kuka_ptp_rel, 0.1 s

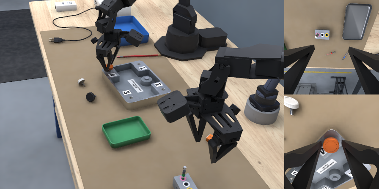R joints 22 11 110 1 60 -124, 401 -327 901, -2 0 -100, -56 -83 1, 39. L joints 39 2 96 -3 82 40, 354 245 1031, 4 3 -100, -1 100 3, 66. Camera 686 709 1552, -30 -76 -58, -94 33 5

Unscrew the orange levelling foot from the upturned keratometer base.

R: PTP_REL {A1 0.00, A2 0.00, A3 0.00, A4 -0.03, A5 0.00, A6 12.90}
